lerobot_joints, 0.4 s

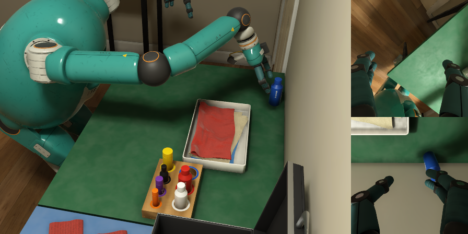R joints 124 36 -64 61 68 -83 -43, 734 -30 129, 47 4 -88, -7 100 1, 62, tips 0 -40 145, 12 39 146, -12 39 147. L joints 144 106 -77 127 -62 102 11, 381 306 203, 8 0 -100, 71 -71 6, 126, tips 0 75 145, 12 -74 146, -12 -74 146. Torso joints 299. Base. Camera 677 -1164 847, -16 77 -62, 98 21 0
{"right_j1.pos": 123.9, "right_j2.pos": 35.9, "right_j3.pos": -64.4, "right_j4.pos": 61.1, "right_j5.pos": 67.7, "right_j6.pos": -83.4, "right_j7.pos": -42.5, "right_grip.pos": 49, "right_thumb_x.pos": 0.0, "right_thumb_y.pos": -39.9, "right_thumb_z.pos": 145.3, "right_index_x.pos": 11.5, "right_index_y.pos": 39.0, "right_index_z.pos": 146.3, "right_middle_x.pos": -11.5, "right_middle_y.pos": 38.5, "right_middle_z.pos": 146.9, "left_j1.pos": 143.6, "left_j2.pos": 105.9, "left_j3.pos": -77.1, "left_j4.pos": 127.2, "left_j5.pos": -62.0, "left_j6.pos": 102.0, "left_j7.pos": 10.6, "left_grip.pos": 100, "left_thumb_x.pos": 0.0, "left_thumb_y.pos": 74.8, "left_thumb_z.pos": 145.2, "left_index_x.pos": 11.5, "left_index_y.pos": -73.7, "left_index_z.pos": 146.5, "left_middle_x.pos": -11.5, "left_middle_y.pos": -73.7, "left_middle_z.pos": 146.4, "t1.pos": 298.8, "forward.pos": 0.0, "left.pos": 0.0, "turn_left.pos": 0.0}

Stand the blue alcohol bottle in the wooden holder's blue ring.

{"right_j1.pos": 126.1, "right_j2.pos": 25.4, "right_j3.pos": -64.2, "right_j4.pos": 44.8, "right_j5.pos": 67.1, "right_j6.pos": -77.1, "right_j7.pos": -53.8, "right_grip.pos": 49, "right_thumb_x.pos": 0.0, "right_thumb_y.pos": -40.2, "right_thumb_z.pos": 145.3, "right_index_x.pos": 11.5, "right_index_y.pos": 39.3, "right_index_z.pos": 146.3, "right_middle_x.pos": -11.5, "right_middle_y.pos": 38.9, "right_middle_z.pos": 146.9, "left_j1.pos": 143.6, "left_j2.pos": 105.9, "left_j3.pos": -77.1, "left_j4.pos": 127.2, "left_j5.pos": -62.0, "left_j6.pos": 101.9, "left_j7.pos": 10.6, "left_grip.pos": 100, "left_thumb_x.pos": 0.0, "left_thumb_y.pos": 75.4, "left_thumb_z.pos": 146.0, "left_index_x.pos": 11.5, "left_index_y.pos": -74.0, "left_index_z.pos": 146.4, "left_middle_x.pos": -11.5, "left_middle_y.pos": -74.1, "left_middle_z.pos": 146.4, "t1.pos": 298.8, "forward.pos": 0.0, "left.pos": 0.0, "turn_left.pos": 0.0}
